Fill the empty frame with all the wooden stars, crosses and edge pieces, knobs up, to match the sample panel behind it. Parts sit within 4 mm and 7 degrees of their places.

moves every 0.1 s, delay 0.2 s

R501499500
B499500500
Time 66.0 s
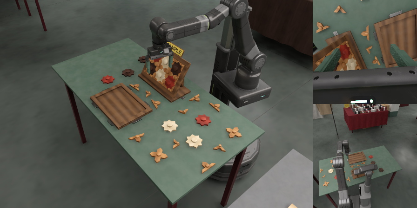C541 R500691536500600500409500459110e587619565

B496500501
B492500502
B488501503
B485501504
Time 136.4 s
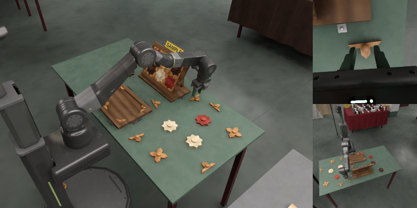C541 R555752557486597517578500563038e480658520

R498507500
R499505500
hold
hold
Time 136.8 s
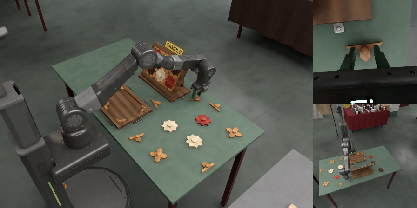C541 R555755557486597518578500563038e481660521

R499499499500500500461
hold
hold
hold
hold
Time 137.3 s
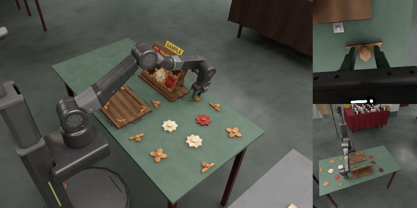C541 R555755557486597518578500563038e481660520

hold
hold
hold
hold
R498499500
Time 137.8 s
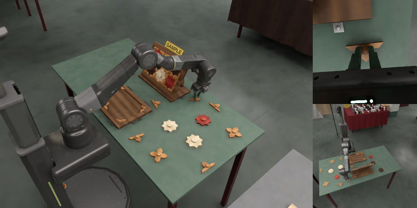C541 R555755557486597518578500563015e481660521

hold
R498499501
hold
hold
hold
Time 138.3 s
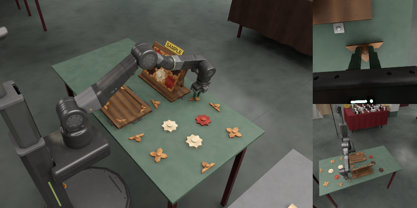C541 R554755557486597518578500563015e481660521

R499487499
R497474498500501500500
R490466491500507500500
R482469484500513500500
R477478481500516500500
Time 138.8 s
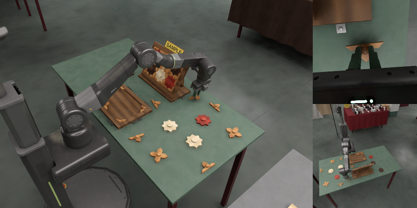C541 R553746556486597518580500559015e478653518

R473489481500517500500
R471496483499518500500
R469498485499519500500
R467499489500519500500
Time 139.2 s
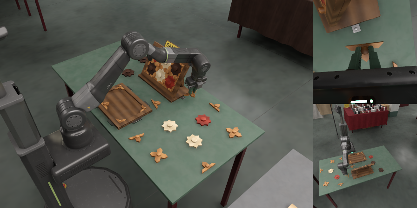C541 R542740547492597521593500537015e468638512

R466499491500518500500
R464499493500518500500
R462499495500519500500
R461498498500519500500
